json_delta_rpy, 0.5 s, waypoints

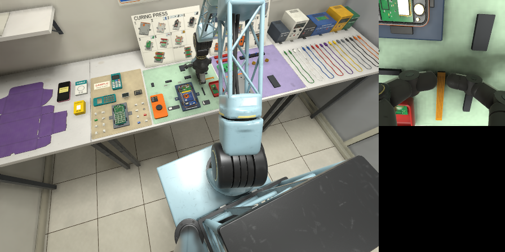R 675 -182 11, -1 0 -100, 99 -13 -1, 12, tips 0 -19 158, 30 125 157, 0 16 161, -30 124 157. Base. Camera -1 178 832, 42 -18 -89, -39 -92 0

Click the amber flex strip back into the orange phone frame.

{"arm": {"position": {"x": -0.1, "y": 0.4, "z": -5.8}, "grip": 0.06, "thumb": {"thumb_x": 0.0, "thumb_y": 2.1, "thumb_z": -0.1}, "index": {"index_x": 0.0, "index_y": 0.0, "index_z": 0.2}, "middle": {"middle_x": 0.0, "middle_y": -1.9, "middle_z": 0.0}, "ring": {"ring_x": 0.0, "ring_y": -0.4, "ring_z": 0.0}}, "base": {"forward": -0.2, "left": 0.0, "turn_left": 0.0}}
